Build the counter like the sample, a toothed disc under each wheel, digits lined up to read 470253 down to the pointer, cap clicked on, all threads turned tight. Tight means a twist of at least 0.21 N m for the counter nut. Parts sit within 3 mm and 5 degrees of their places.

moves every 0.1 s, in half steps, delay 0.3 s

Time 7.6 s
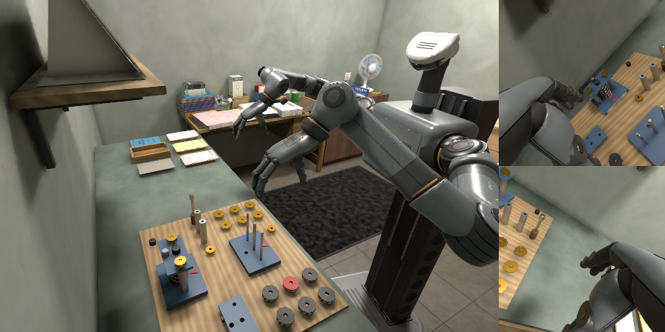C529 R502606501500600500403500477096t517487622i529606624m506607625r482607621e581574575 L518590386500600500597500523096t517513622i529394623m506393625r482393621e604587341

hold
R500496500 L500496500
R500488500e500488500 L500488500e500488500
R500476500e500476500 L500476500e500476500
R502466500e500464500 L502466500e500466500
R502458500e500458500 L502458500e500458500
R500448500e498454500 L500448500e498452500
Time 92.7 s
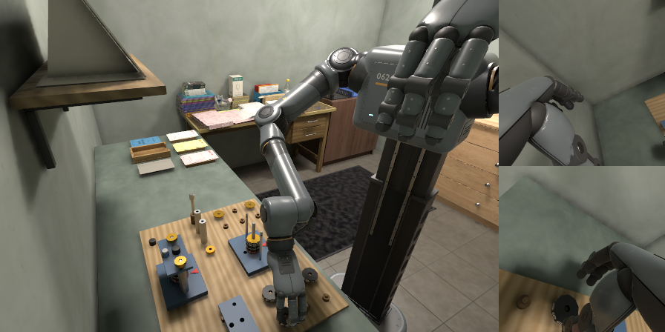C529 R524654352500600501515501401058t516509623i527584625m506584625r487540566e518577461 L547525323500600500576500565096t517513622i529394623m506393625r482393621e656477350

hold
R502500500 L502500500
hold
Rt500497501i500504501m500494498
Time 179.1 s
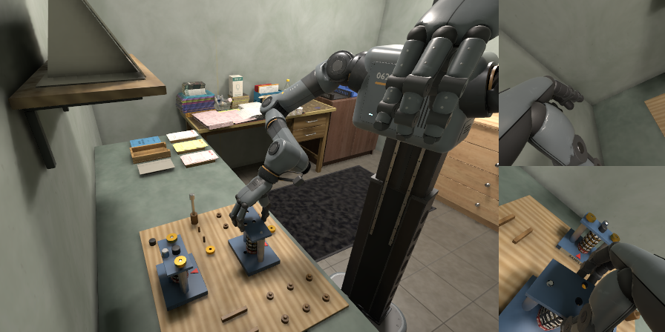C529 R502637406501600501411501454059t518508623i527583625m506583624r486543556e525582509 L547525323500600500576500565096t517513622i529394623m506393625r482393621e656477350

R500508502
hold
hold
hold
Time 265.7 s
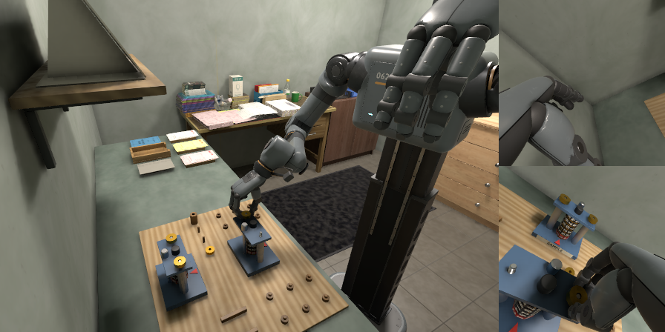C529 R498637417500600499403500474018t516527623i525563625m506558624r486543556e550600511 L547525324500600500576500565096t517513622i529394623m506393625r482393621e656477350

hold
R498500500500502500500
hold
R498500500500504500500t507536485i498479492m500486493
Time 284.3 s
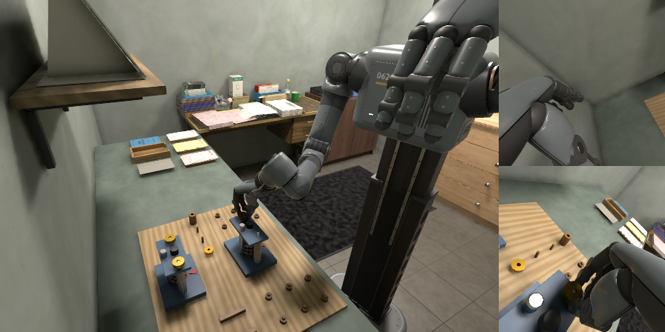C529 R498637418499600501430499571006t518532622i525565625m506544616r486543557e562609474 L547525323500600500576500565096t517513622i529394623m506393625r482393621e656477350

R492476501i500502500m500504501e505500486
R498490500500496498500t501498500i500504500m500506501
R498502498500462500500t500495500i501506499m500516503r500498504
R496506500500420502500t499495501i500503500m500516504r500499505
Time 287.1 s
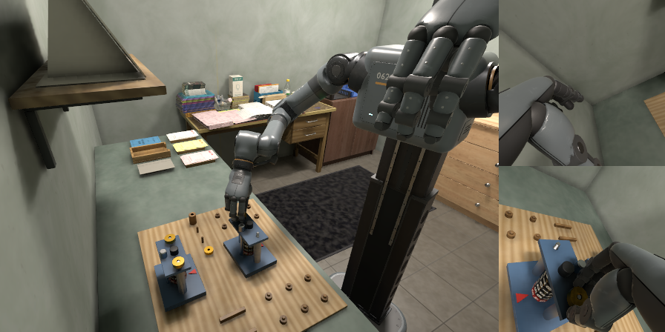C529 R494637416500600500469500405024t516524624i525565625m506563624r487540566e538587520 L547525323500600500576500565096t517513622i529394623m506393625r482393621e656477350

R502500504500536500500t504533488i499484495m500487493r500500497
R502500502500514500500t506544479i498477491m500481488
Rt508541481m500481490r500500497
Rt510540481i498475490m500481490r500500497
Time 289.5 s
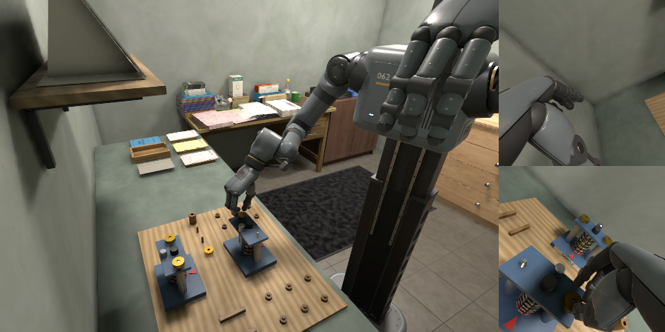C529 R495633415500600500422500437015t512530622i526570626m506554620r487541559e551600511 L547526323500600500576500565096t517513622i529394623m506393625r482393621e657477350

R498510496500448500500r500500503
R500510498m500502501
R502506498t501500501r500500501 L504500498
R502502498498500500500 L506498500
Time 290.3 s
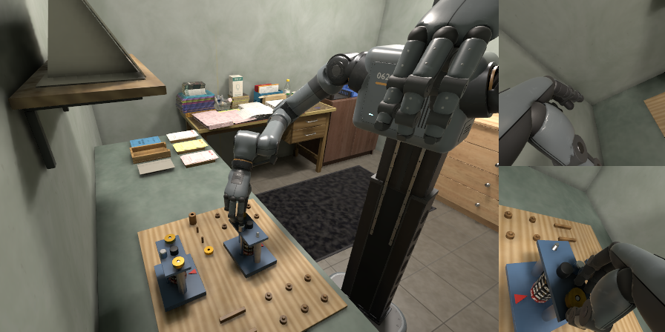C529 R494637415500600500470500404032t516522624i526570625m506570624r487540566e538588519 L547525323500600500576500565096t517513622i529394623m506393625r482393621e656477350

R504502502
Ri499494500m500495500
R502500502i499494500m500495500
Ri500499499m500495500
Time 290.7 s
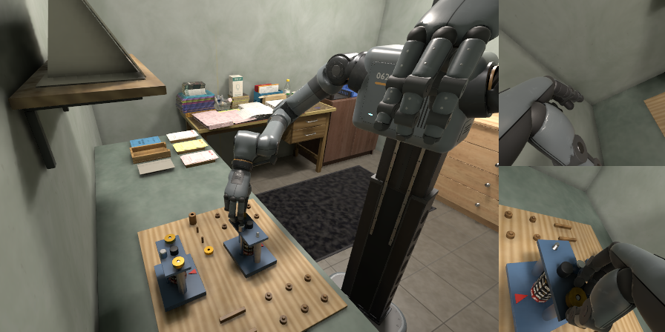C529 R494637415500600500470500404027t516523624i525567625m506567624r487540566e538588519 L547526323500600500576500565096t517513622i529394623m506393625r482393621e656477350

R500500502500502500500i500500499m500495500
R500500502500516500500t500504499i500496499m500500499
R502500504500532500500t502520495i499487497m500494497r500500499
R502500506500546500500t504533488i498481494m500487493r500500497
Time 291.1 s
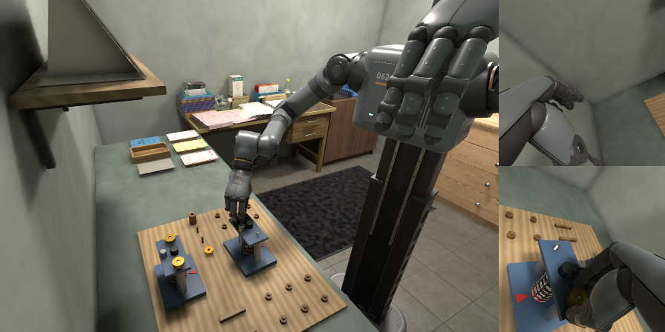C529 R494637416500600500470500405023t516523624i525565625m506562625r487540566e539588520 L547526323500600500576500565096t517513622i529394623m506393625r482393621e657477350

R502500506500554500500t507543480i498475490m500480490
R502498504500538500500t508541481r500500497
Rm500479489r500500497
R500498506t513539482r500500497 L498498504
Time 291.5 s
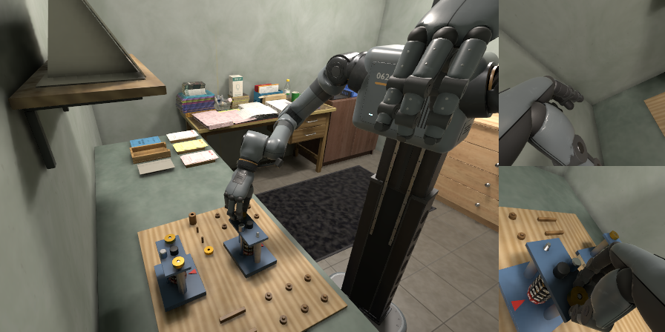C529 R495637416500600500447500416019t513527623i525564625m506562624r487540565e544593519 L547526323500600500576500565096t517513622i529394623m506393625r482393621e657477350

R499498508502502500500t514540481r500500497
hold
Rt515540481r500501497
R502498502500500500500
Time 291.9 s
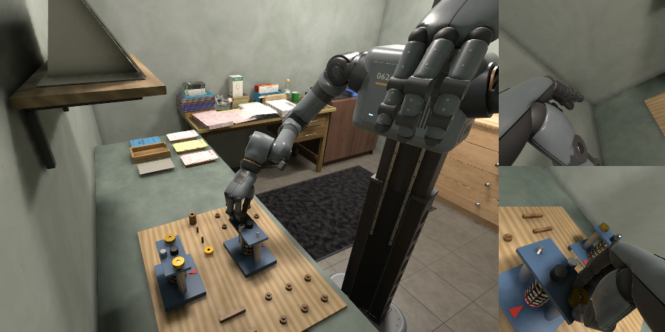C529 R495637416500600499438500422018t510528623i525563625m506563625r487540561e548596517 L546526323500600500576500565096t517513622i529394623m506393625r482393621e656477350

hold
Rt515540481i498476490r500501499
hold
hold
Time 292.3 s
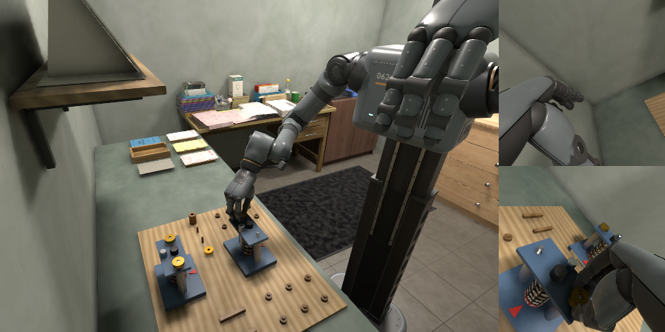C529 R495637416500600499438500422018t511528623i525563625m506562624r487541558e548596517 L546526323500600500576500565096t517513622i529394623m506393625r482393621e656477350

R502498500500500500500t516540480m500478488r500501499
hold
hold
hold
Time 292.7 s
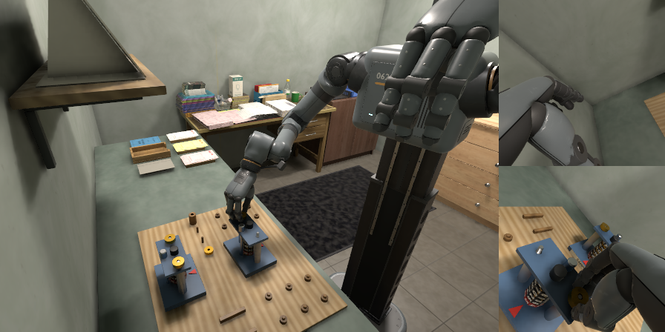C529 R495637416500600499438500422018t511528623i525563625m506562624r487542557e548596517 L546526323500600500576500565096t517513622i529394623m506393625r482393621e656477350

Rt510526492i499484495m500487494
R502498502t502505499i500497499m500498499
Rt500499500i500501500m500501500
R502498502t500499500i500501500m500501500
Rt501498500i500502500m500501500
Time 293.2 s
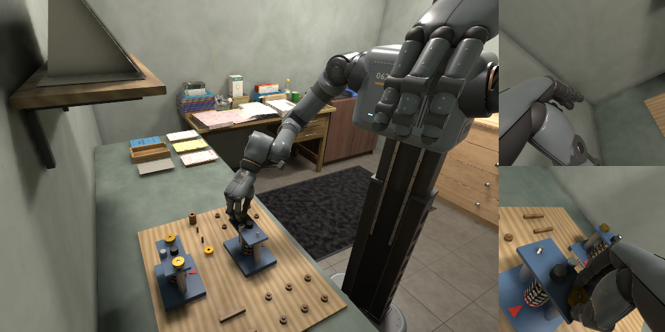C529 R495637416500600499439499421018t512527623i525563625m506562624r486543557e548596517 L546526323500600500576500565096t517513622i529394623m506393625r482393621e656477350

R500498502500502500500t501498500i500502500m500501500
Rt502494500i501507499m500506499r500499503
R500500500t503491500i501512499m500512499r500498506
Rt504494500i501509499m500510499r500497507
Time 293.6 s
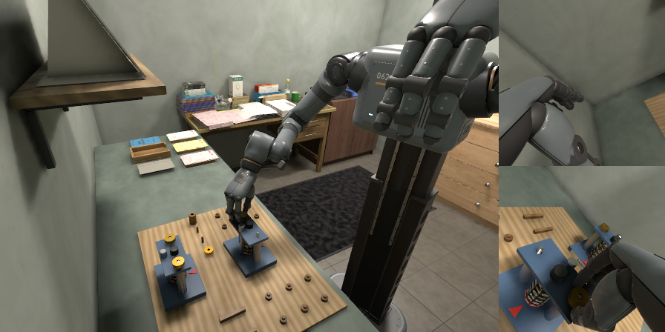C529 R495637416500600499438500422024t511525623i525566626m506565625r486543557e548596517 L546525323500600500576500565096t517513622i529394623m506393625r482393621e656477350

Ri500504500m500505500r500499506
Rr500500504
Rr500500503
Rr500500502
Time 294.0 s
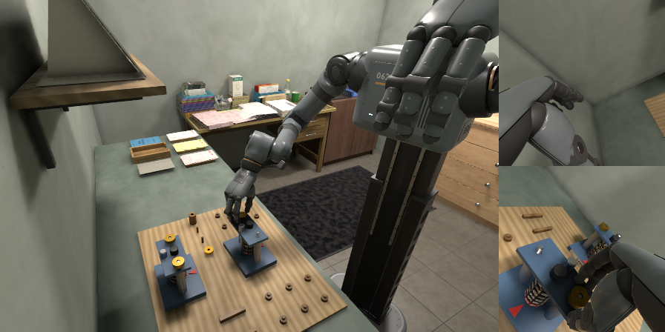C529 R495637416500600499437500422041t515518623i526576625m506575624r487540562e548596517 L546525323500600500576500565096t517513622i529394623m506393625r482393621e656477350

hold
R500490500t501501501
R502472500
R494464498500492500500
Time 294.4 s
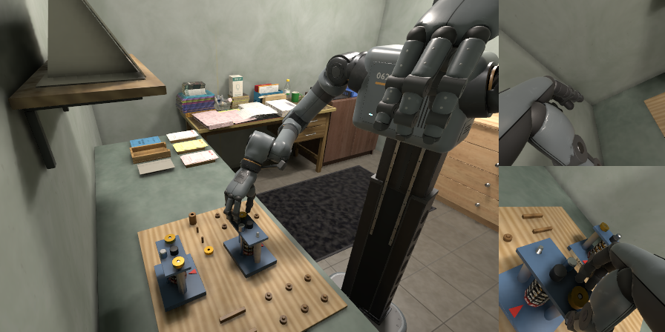C529 R495637416500600499437500422042t516517623i526576625m506576624r487540566e548596517 L546525323500600500576500565096t517513622i529394623m506393625r482393621e656477350

R477472492502474500500
R461488489502456500500
R447512486500442500500
R441532483500434500500
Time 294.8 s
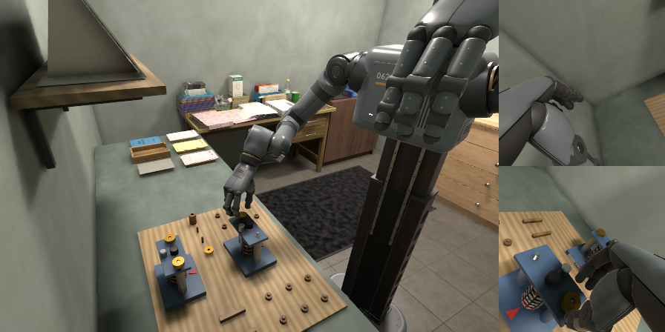C529 R494632415500600499441499419041t517518624i526576625m506576624r487540567e546595517 L547525323500600500576500565096t517513622i529394623m506393625r482393621e656477350

R439540483500434500500e435466455
R439544483500436500500e445480436
R443554482500438502500
R453566484500446502500
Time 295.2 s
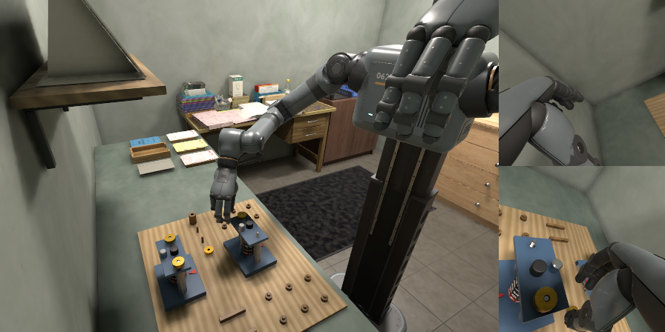C529 R482635412500600500482500402041t517518624i526576625m506576624r487540567e532586514 L546525323500600500576500565096t517513622i529394623m506393625r482393621e656477350

R473574490500466500500
R488572497500484500500
R496558502500494502500
R498536502
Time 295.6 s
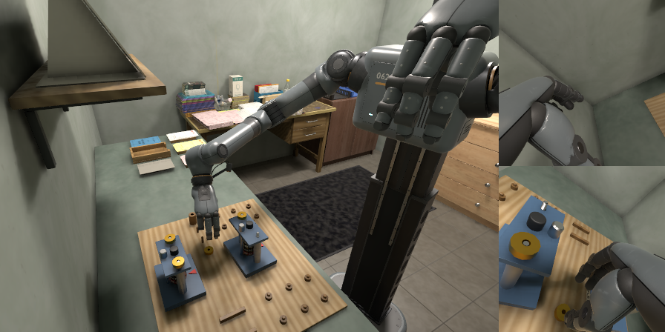C529 R471648409501600500524500403041t517518624i526576625m506576624r487540567e521583498 L546525323500600500576500565096t517513622i529394623m506393625r482393621e656477350

R502518502
hold
R500500500
hold
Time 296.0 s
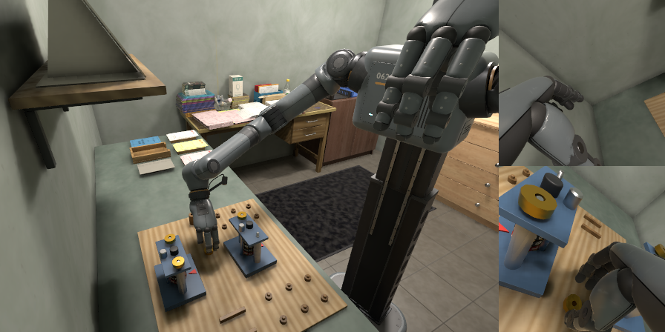C529 R470659409500600500528500404041t517518624i526576625m506576624r487540567e521585490 L547525323500600500576500565096t517513622i529394623m506393625r482393621e656477350

R498504500t500505500i500495500m500496501
R492518495t500506500
R491530491i499494500m500495500
R492530493t500505500i499494500m500494500
R498522498t500505500i499494500m500494500
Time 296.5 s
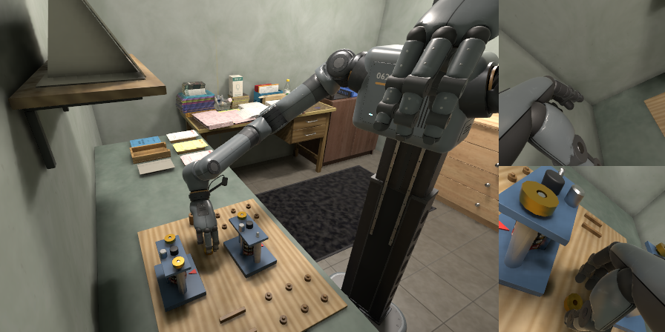C529 R470659409500600500528500404039t517519624i526575625m506575624r487540567e522585489 L546525323500600500576500565096t517513622i529394623m506393625r482393621e656477350

Rt500505500i499494500m500494500
Rt500500499m500494500
Ri500499499m500494499
Rt500505499i500497499m500498499
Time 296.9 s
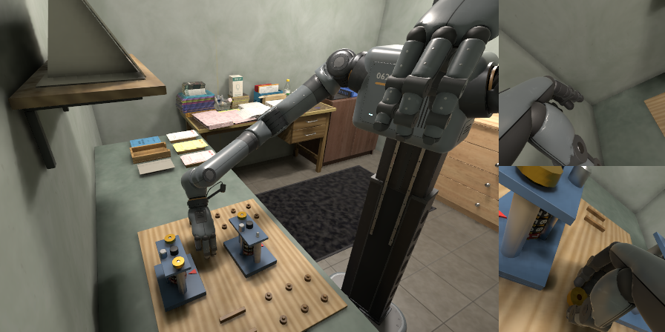C529 R469665408500600500528500404026t517525624i525567625m506568625r487540567e522586484 L546526323500600500576500565096t517513622i529394623m506393625r482393621e656477350

R498500500t501514497i500494498m500497498r500500498
Rt501519496i499493499m500496498r500500497
Rt501516496i499492498m500495498
Rm500494498r500500497
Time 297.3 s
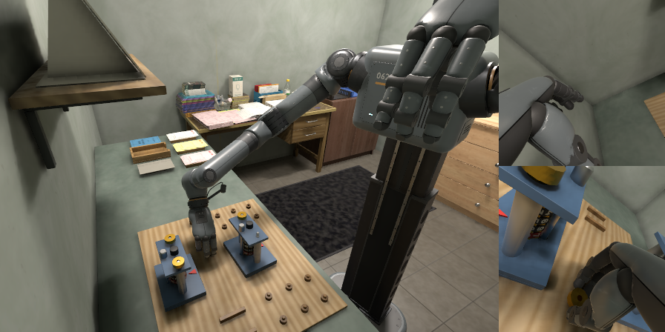C529 R469665408500600500528500404024t517524624i525565625m506563625r487540567e522586484 L547525323500600500576500565096t517513622i529394623m506393625r482393621e656477350

Rr500500497
Rt502514497
R500494500t503515496i499491497r500500497
R502476500m500493497
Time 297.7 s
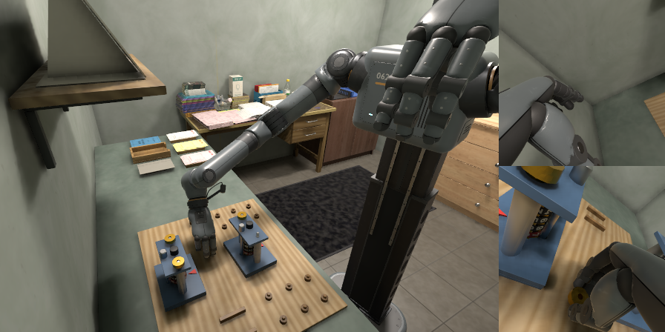C529 R469665408500600500528500404021t516527623i525566625m506564625r487540564e522586484 L546525323500600500576500565096t517513622i529394623m506393625r482393621e656477350

R500454500t503516496r500500497
R500432500r500501498
R502418502500498500500t502517495i499490497r500501498
R504410500500494500500t502519494i499489497m500493497
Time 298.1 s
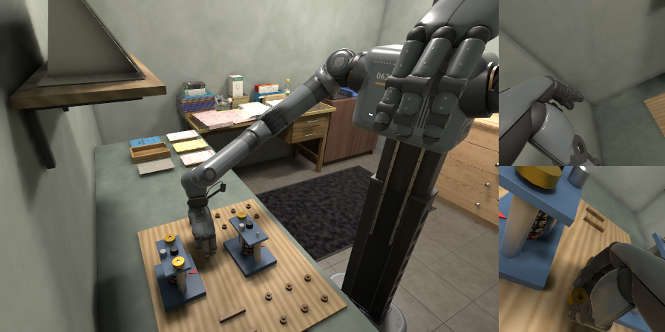C529 R469663408500600500528500404021t517527624i525565625m506564625r487540560e522586485 L546526323500600500576500565096t517513622i529394623m506393625r482393621e656477350

R512412497500482498500t502520494m500492497r500501499
R527416490500458498500
R539428485500436500500r500501499
R548446482502420500500
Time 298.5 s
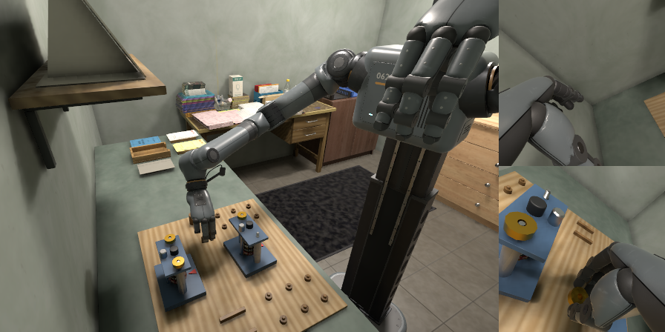C529 R469646408499600500530500404021t517527624i525565625m506564624r487541558e519582492 L546525323500600500576500565096t517513622i529394623m506393625r482393621e656477350

R554466480502414500500
R556478480500412498500
R556486482502410498500
R556490482502410500500
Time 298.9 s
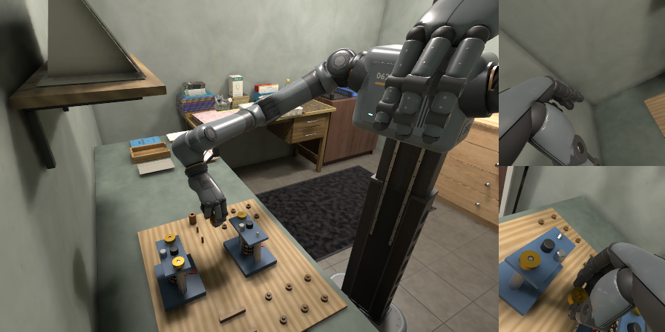C529 R477631405499600500567501426020t517528623i525566625m506564624r486542557e515576488 L546525323500600500576500565096t517513622i529394623m506393625r482393621e656477350

R556492480500410500500e493474437
R558492478500412498500e486454443
R556492480502412500500e484442447
R556492482502412500500e486436447
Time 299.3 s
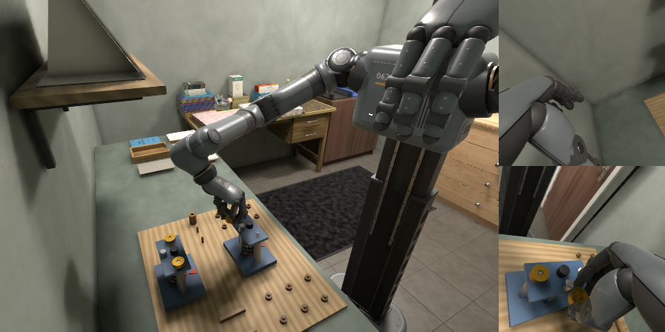C529 R488627401499600500598501482020t517528623i525566625m506564624r486542556e513573474 L546525323500600500576500565096t517513622i529394623m506393625r482393621e656477350

R556494482502412500500e492436445
R554498482500414500500e496434444
R547508486500426498500e502442448
R527522494502458498500e507470464
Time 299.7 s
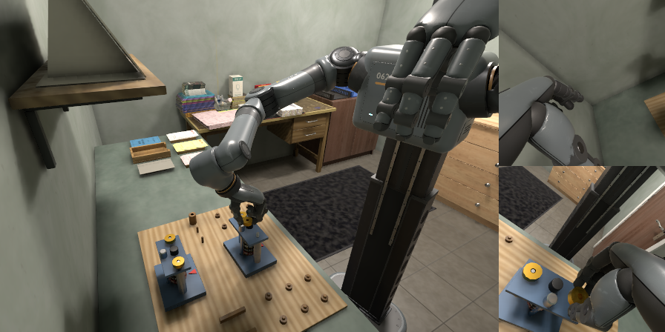C529 R500626397499600500588500548020t517528623i525566625m506564624r486542556e509561462 L546526323500600500576500565096t517513622i529394623m506393625r482393621e656477350

R508526499500486500500
R500516502500498500500
hold
hold
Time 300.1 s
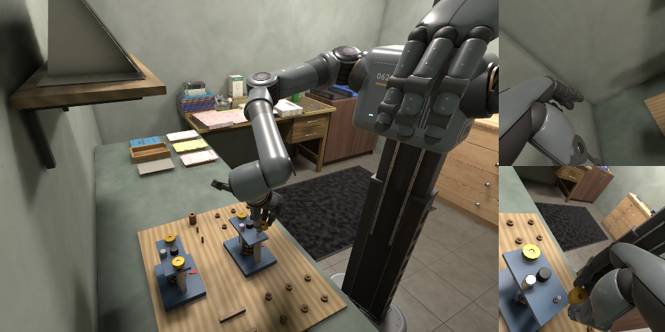C529 R509627393500600500553500585020t516528623i525566625m506564624r486542556e510550452 L547525323500600500576500565096t517513622i529394623m506393625r482393621e656477350

R502500500
hold
hold
hold
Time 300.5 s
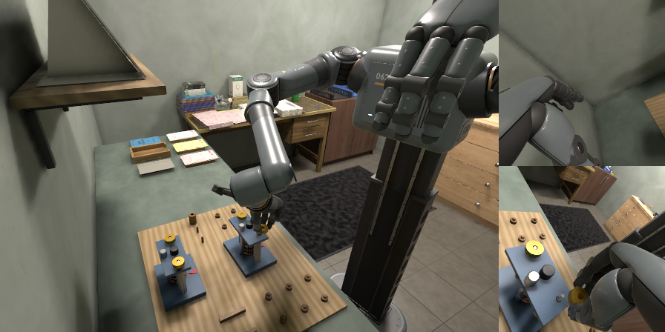C529 R509630394500600500552500585020t516528623i525566625m506564624r486542556e510551451 L546525323500600500576500565096t517513622i529394623m506393625r482393621e656477350

R500500500
hold
hold
R487496509
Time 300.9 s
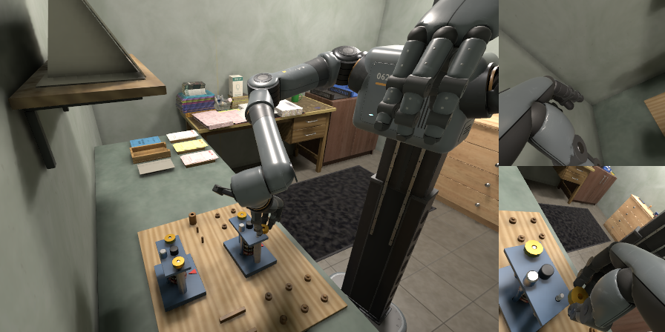C529 R510630394500600500553500585020t516528623i525566625m506564624r486542556e510551451 L547525323500600500576500565096t517513622i529394623m506393625r482393621e656477350

R475496516
R481504513
R492514505
R500516500
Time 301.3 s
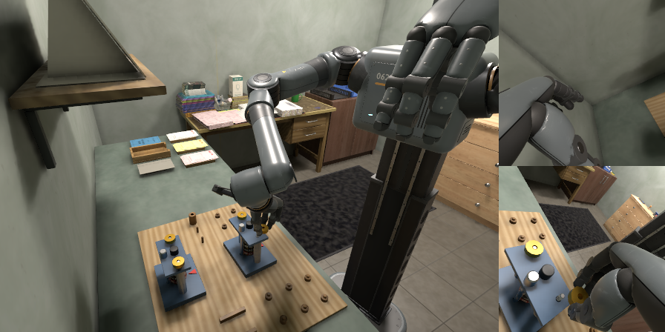C529 R509629394500600500553500585020t516528623i525566625m506564624r486542556e510551452 L547525323500600500576500565096t517513622i529394623m506393625r482393621e656477350

R502512498
R502510498
R500512500
R500512500
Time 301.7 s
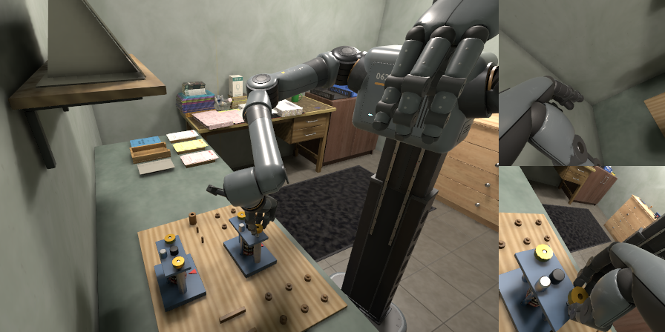C529 R506632396500600500553500585020t516528623i525566625m506564624r486542556e510552453 L546525323500600500576500565096t517513622i529394623m506393625r482393621e656477350

R500510500500502500500
R500504500500516500500
R498500498500534500500
R496500496498568500500e492504523
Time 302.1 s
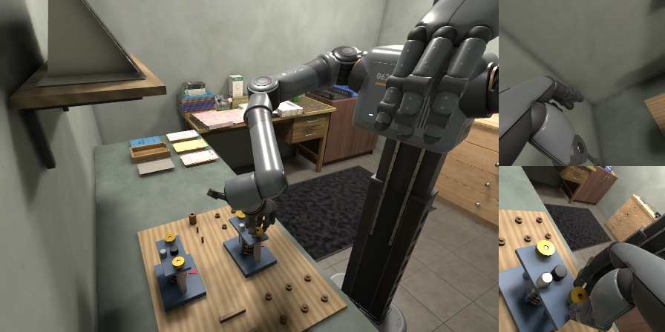C529 R506634396500600500553500585020t517528623i525566625m506564624r486542556e510554452 L547525323500600500576500565096t517513622i529394623m506393625r482393621e656477350

R494500496498598500500t504519495i499488497r500501500
R490500495498610500500e479500559
R488500495498612500500e478496577
R486500497498614500500t502516495i499486496e479492591
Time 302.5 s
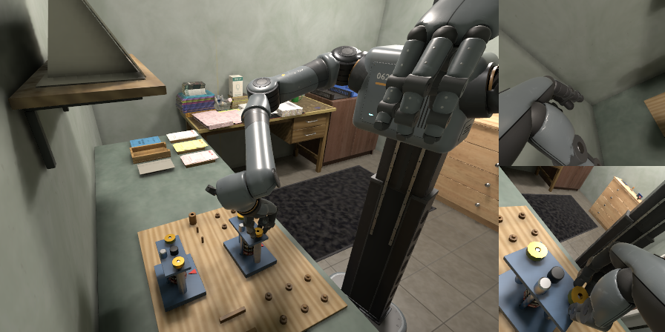C529 R506635396500600501574500567020t516528623i525566625m506564625r486542556e510555454 L547525323500600500576500565096t517513622i529394623m506393625r482393621e656477350

R484500499498614500500e484488601
R484500501498614500500e490480604
R482500503498612502500e497472598
R484500503498596502500e500464578
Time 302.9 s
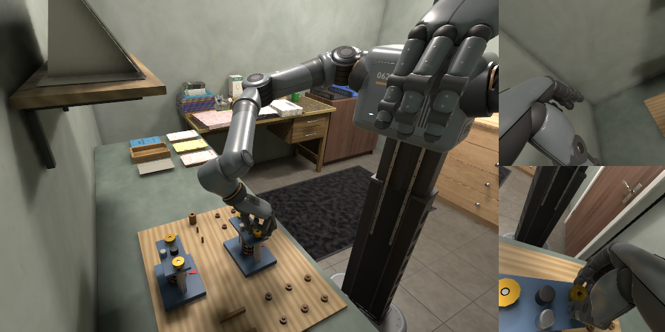C529 R505635396500600501600500491020t518530623i525568626m506565625r486543556e506554470 L547525324500600500576500565096t517513622i529394623m506393625r482393621e656477350

R486500505498580500500e500458552
R485500509500574500500t500514496i499483495m500490496
R485500511500568502500 L494500504
R489500511498562502500t499514496i499484496e511508543 L494500504
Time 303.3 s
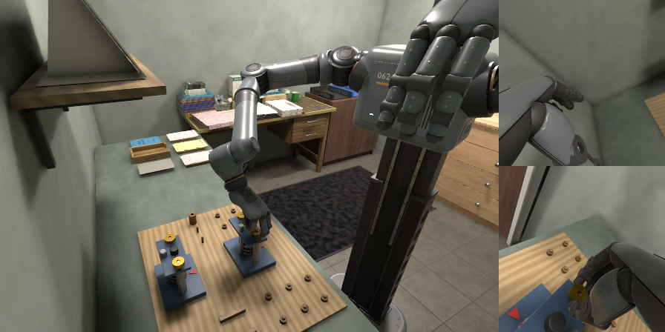C529 R504635396500600501564500423020t519531623i525569626m506565625r486543556e504549489 L547525323500600500576500565096t517513622i529394623m506393625r482393621e656477350

R491498511498558500500e522548558
R489498513500560500500i499482495e528568554
R491500513500572502500
R491498513500584502500t499513496i499483495
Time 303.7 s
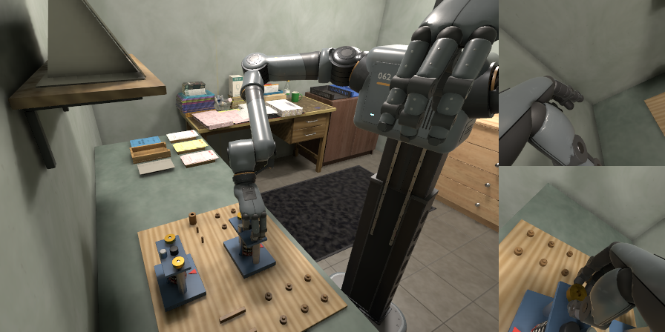C529 R504635396500600501519501402019t519531623i525569626m506564625r486543556e505544497 L547526323500600500576500565096t517513622i529394623m506393625r482393621e656477350

R493500515500594502500
R495500516502606502500e531580490
R497500514500612502500i499483495m500497499e527580464
R499500510500614502500m500502501e527582440 L500498504
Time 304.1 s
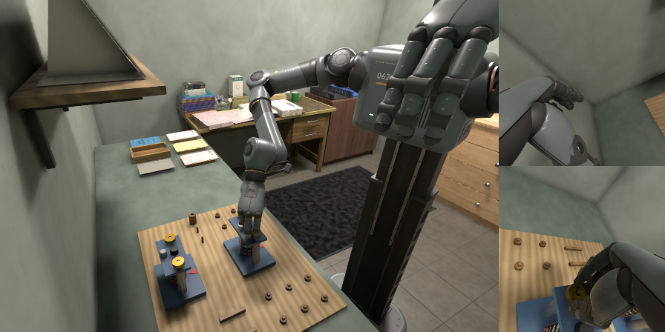C529 R504635397501600500468500405018t518531623i526570626m506563624r486543556e512560507 L547526323500600500576500565096t517513622i529394623m506393625r482393621e656477350

R501500510502616500500t500511497i498481495m500501500e530578420
R499500508504616500500e529564406
R501502508504594502500t501514496m500497499e526546418 L498500502
R504500502502548502500t503515496
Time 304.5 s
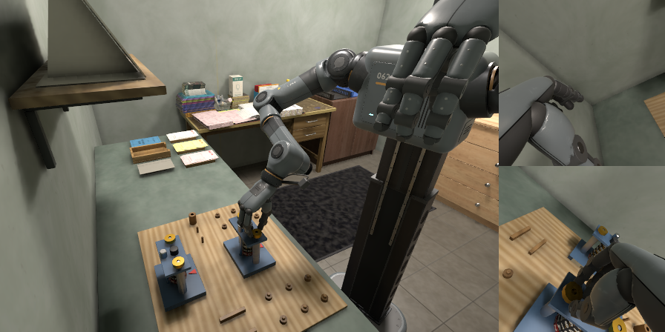C529 R505635398501600499409500458015t517532623i526569626m506557622r486543556e518578500 L547525323500600500576500565096t517513622i529394623m506393625r482393621e656477350

Rm500497500
R502498496i499489497m500498500 L502500500
Rt504514495i499492498m500498500
R501494486t504511496i499493498m500499500r500499500
